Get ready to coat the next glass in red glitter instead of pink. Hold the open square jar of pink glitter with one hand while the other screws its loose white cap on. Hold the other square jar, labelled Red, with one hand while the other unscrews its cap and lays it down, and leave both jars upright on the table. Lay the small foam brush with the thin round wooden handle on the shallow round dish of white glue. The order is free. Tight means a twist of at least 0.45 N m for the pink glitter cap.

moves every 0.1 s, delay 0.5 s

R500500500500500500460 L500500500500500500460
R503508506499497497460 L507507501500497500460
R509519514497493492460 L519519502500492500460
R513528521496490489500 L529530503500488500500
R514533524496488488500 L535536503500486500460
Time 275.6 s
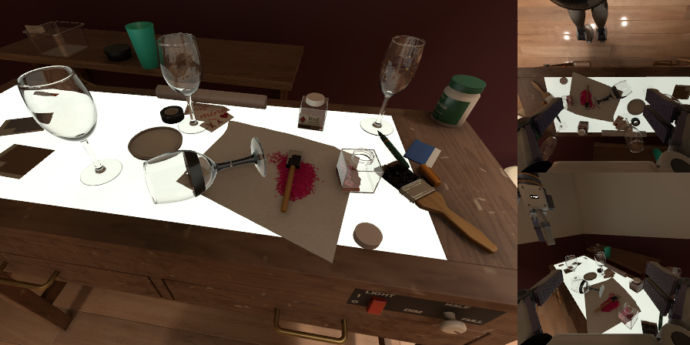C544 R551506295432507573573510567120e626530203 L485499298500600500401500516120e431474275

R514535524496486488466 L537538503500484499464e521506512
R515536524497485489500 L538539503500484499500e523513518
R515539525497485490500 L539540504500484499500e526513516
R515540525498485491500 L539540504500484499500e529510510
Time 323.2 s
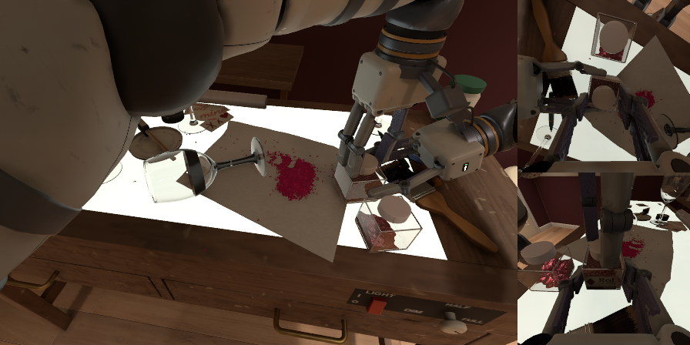C544 R546575326409540489488500599056e602529269 L541562325500600500405500469049e484510290

L500500500500500500500
L500500500500501500500
hold
hold
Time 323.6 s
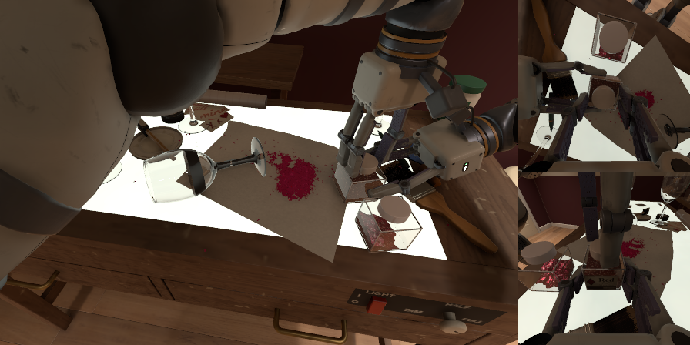C544 R546574326409540489488500599056e603529269 L541562325500600500405500468049e484510290

hold
L500500500500497500500
L500500500500480500500e499503502
L500500500500462500500
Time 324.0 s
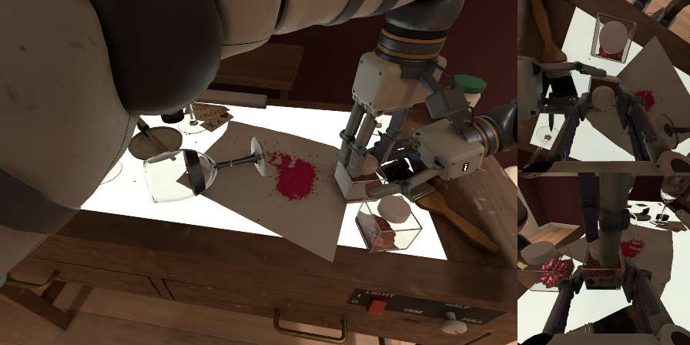C544 R546574326409540489488500599056e602529269 L541562325500600500405500469037e484510290

L499500500500455500500
L499500500500454500500
L500500500500454500500
L500500500500454500500
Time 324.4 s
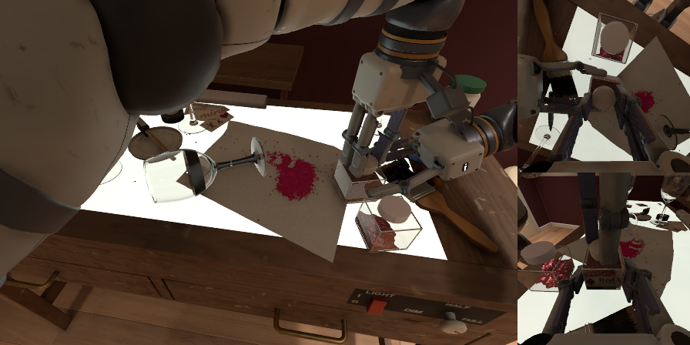C544 R546575326409540489488500599056e602529269 L541562325500600500410500457036e484511291

L500500500500453500500
L500499500500457500500e501502501
L500497501500473500500
L500495501
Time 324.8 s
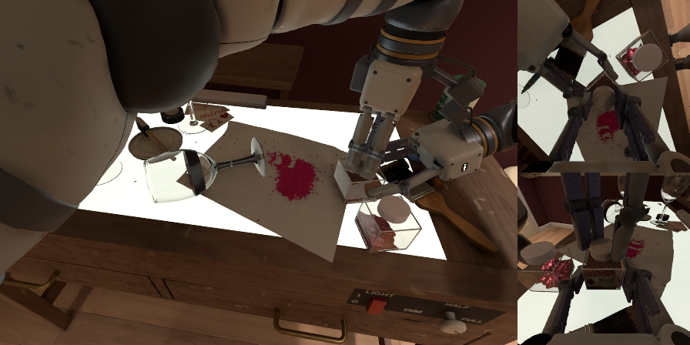C544 R546575326409540489488500599056e602529269 L541562325500600500450500413036e483510290

L500496500
hold
hold
hold
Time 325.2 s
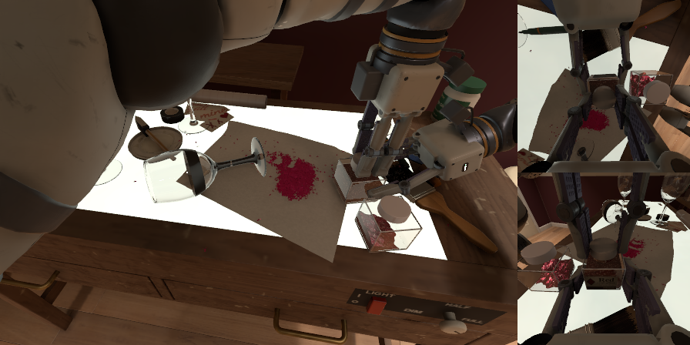C544 R546574326409540489488500599056e603529269 L541561325500600500515500401036e484509290

hold
hold
hold
hold
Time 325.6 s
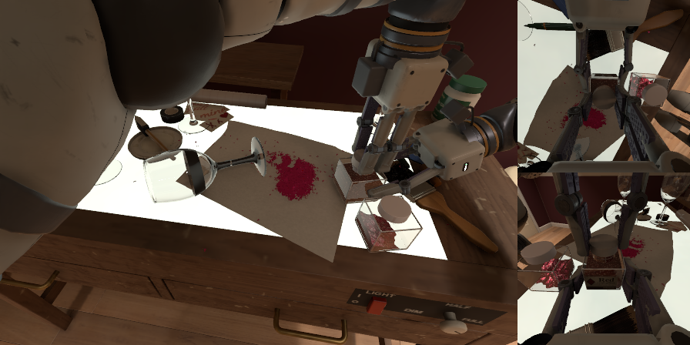C544 R546574326409540489488500599056e603529269 L541560325500600500516500401036e484509289

R500501500500500499514 L498492499501506499500
L494485498502512498500
L487488496504513497500
L481495493507513495500
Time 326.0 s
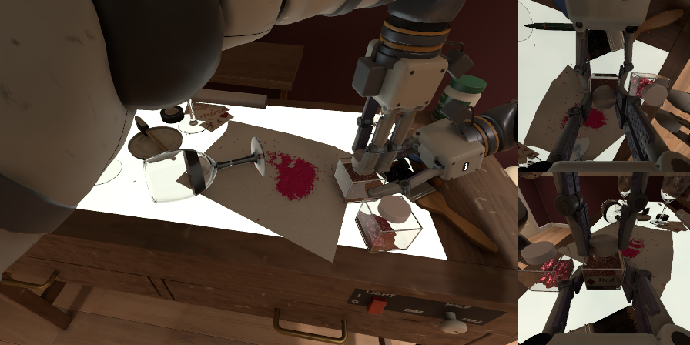C544 R546574326409540489488500599056e603529269 L541560325500600500516500401036e484509289

L477498490508513493500
L475499489508513493500
R500500500500500500500 L473501488508513495500
R502499501 L469503486508513497500
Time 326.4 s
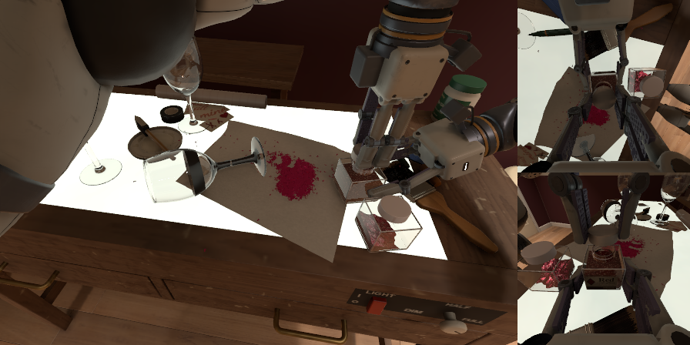C544 R546574326409541489488500599056e602529269 L539556324503600505502504400036e477503291

R513496502 L463506483505513499500
R524491503 L457510481501512503500
R532485503500502497500 L456515481495508507500e467504500
R534479501499503493500 L459518482490504510500e478509503
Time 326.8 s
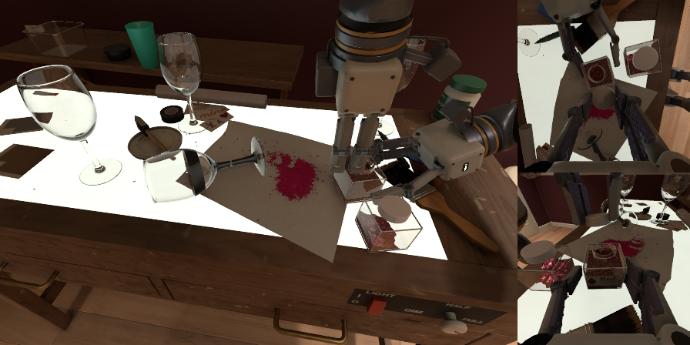C544 R546575326409541489488500599070e603529269 L528556320515597517483520403036e454493293

R529476498499505490500 L465522484489503511500e487511505
R521475496500508487500 L472524487490502510500
R515476494500509486500 L482525492492501508500
R511477494500508487500 L490523496495500505500
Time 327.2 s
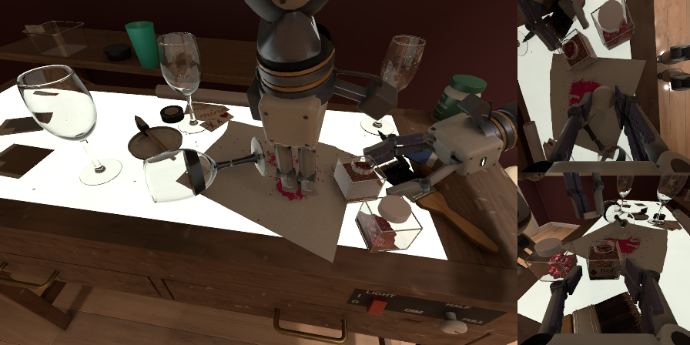C544 R556571327410542490489500599070e603527268 L511560312516597518467522408036e436491292

R511478495501508487500 L496520498497500503500
R510480495501508489500 L499514499498500502500
R505488497500505494500 L500507500
R502496499
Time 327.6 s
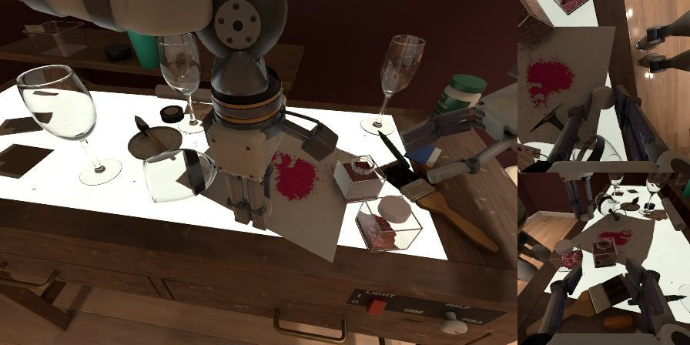C544 R566560325418558499500502600070e609515259 L498570306503600504462505408036e432495294

hold
hold
hold
hold
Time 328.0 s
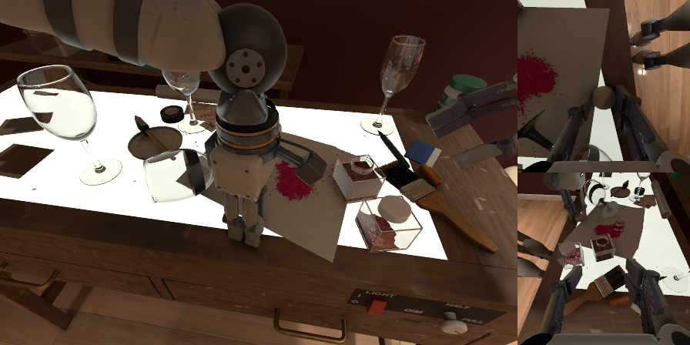C544 R569552323428569509512500599070e611506251 L497576306500600500462500408036e434498296

hold
hold
hold
hold
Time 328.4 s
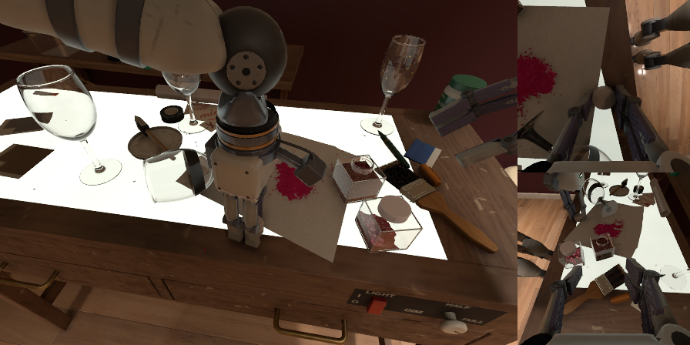C544 R569552323428569508511500599070e611506251 L497576306500600500462500408036e434498296

hold
hold
hold
hold
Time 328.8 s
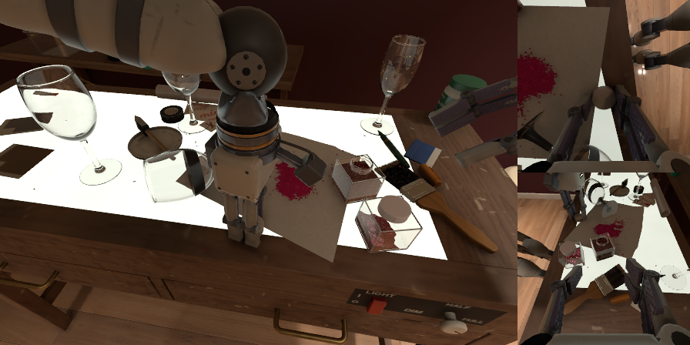C544 R569552323428569508511500599070e611506251 L497576306500600500462500408036e434498296

hold
hold
hold
hold
hold
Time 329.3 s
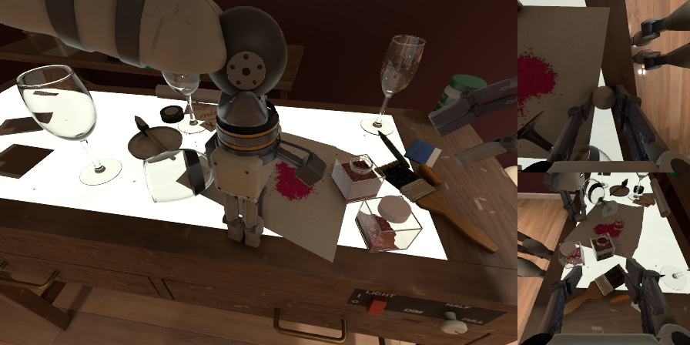C544 R569552323428569508511500599070e611506251 L497576306500600500462500408036e434498296

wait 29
L500501500500500500518
hold
hold
hold
hold
L500498500
L500484500501501499500e495496497
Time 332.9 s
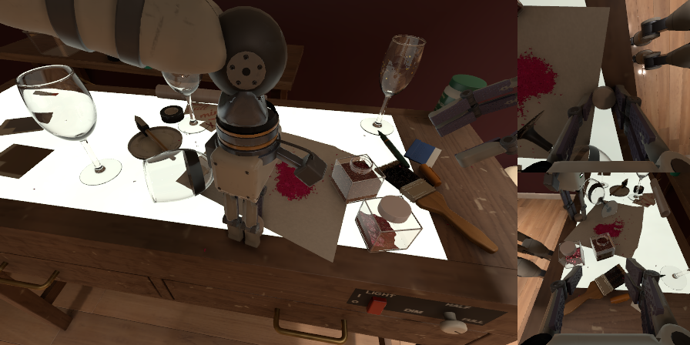C544 R569552323428569508511500599070e611506251 L497576306500600500462500408036e434498296

L500470501503503498500e490491493
L501465502506507496500
L501467503509511494500
L501471504511512494500
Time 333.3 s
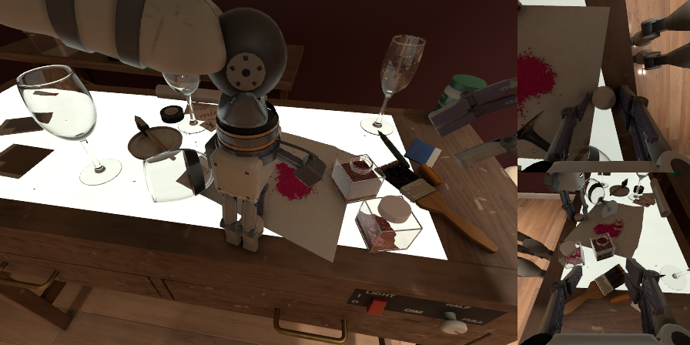C544 R569552323428569508511500599070e611506251 L497576306500600500462500408054e434498296

L501476504512512494500
L502478504513512495500e484494490
L501478503513512495500e485497491
L501478503513511496500e484501494
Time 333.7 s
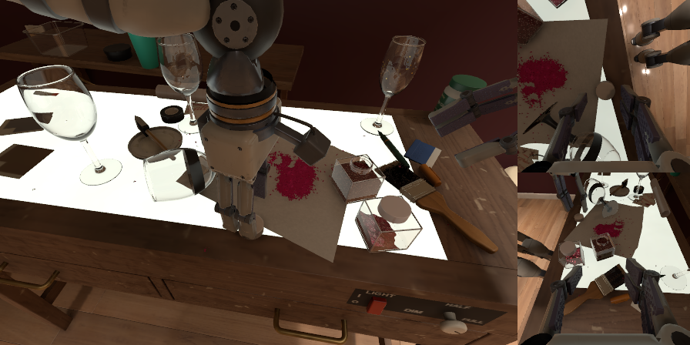C544 R569552323428569508511500599070e611506251 L498564306505600507455509411054e428493291

L501480503512510497500e486504497
L501488503507506498500e492505500
hold
L500500500500501500500
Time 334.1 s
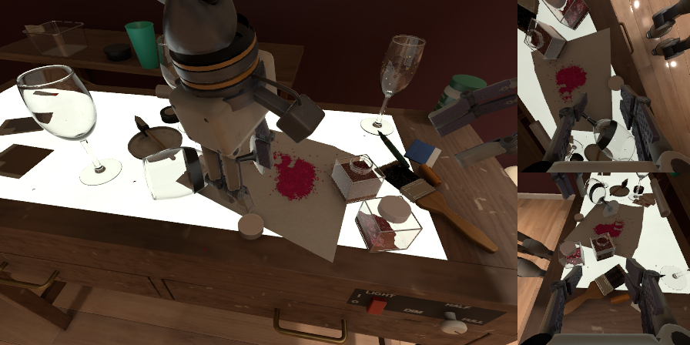C544 R569552323428569508511500599070e611506251 L498554308515596522443526422054e423490288

hold
hold
hold
hold
